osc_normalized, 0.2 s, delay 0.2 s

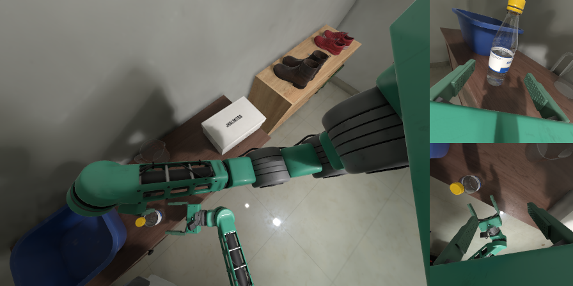R 423 -5 306, 0 -1 -100, 24 -97 1, 104. L 384 89 101, 93 34 -17, 34 -94 0, 104. Base. Camera 218 -53 829, 12 -34 -93, -95 -33 0

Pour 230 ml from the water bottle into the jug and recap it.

[0.074, 0.235, -0.080, -0.008, -0.002, 0.020, -1.00, 0.000, 0.000, 0.000, 0.000, 0.000, 0.000, -1.00, 0.000, 0.000, 0.000]
